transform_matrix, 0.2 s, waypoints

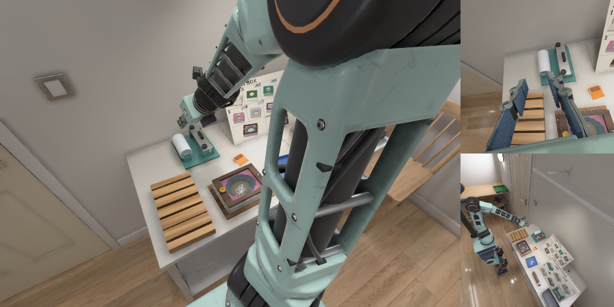R 539 -53 350, 68 7 -73, 12 -99 1, 40. Base. Head -29 46. Camera -9 97 767, 61 -33 -72, -48 -88 0
matrix: 0.726 0.118 0.677 0.539 0.093 -0.993 0.074 -0.053 0.681 0.009 -0.732 0.350; gripper: 0.040
base: 0.000 0.000 0.000
head: -0.500 0.799

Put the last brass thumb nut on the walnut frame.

matrix: 0.726 0.119 0.677 0.539 0.092 -0.993 0.075 -0.053 0.681 0.008 -0.732 0.349
base: 0.001 -0.016 0.000
